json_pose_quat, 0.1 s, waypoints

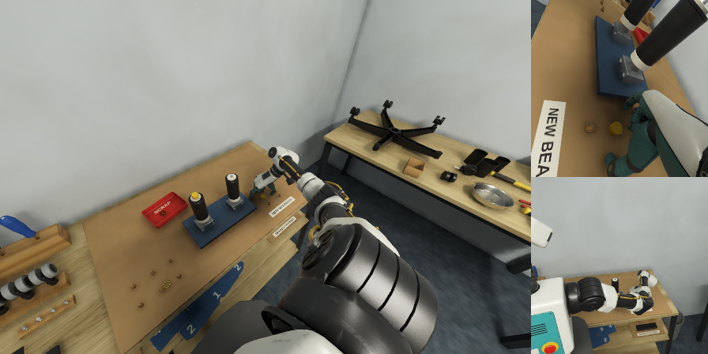R 415 -526 18, 1 1 -100, 62 78 1, 53, tips 12 4 118, 14 99 121, 6 44 74, -10 40 66, -21 40 59. Base. Head -51 42. Camera 61 -70 701, 43 -58 -69, -78 -62 3
{"arm": {"position": [0.415, -0.526, 0.018], "rotation": [0.002, 0.328, 0.945, 0.005], "gripper": 0.053, "thumb": [0.012, 0.004, 0.118], "index": [0.014, 0.099, 0.121], "middle": [0.006, 0.044, 0.074], "ring": [-0.010, 0.040, 0.066], "little": [-0.021, 0.040, 0.059]}, "base": [0.000, 0.000, 0.000], "head": [-0.896, 0.739]}

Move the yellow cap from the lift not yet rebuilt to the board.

{"arm": {"position": [0.419, -0.525, 0.060], "rotation": [-0.001, 0.332, 0.943, -0.001], "gripper": 0.047, "thumb": [0.014, 0.006, 0.120], "index": [0.014, 0.090, 0.121], "middle": [0.006, 0.043, 0.073], "little": [-0.022, 0.040, 0.059]}, "base": [0.000, 0.000, 0.001], "head": [-0.889, 0.740]}
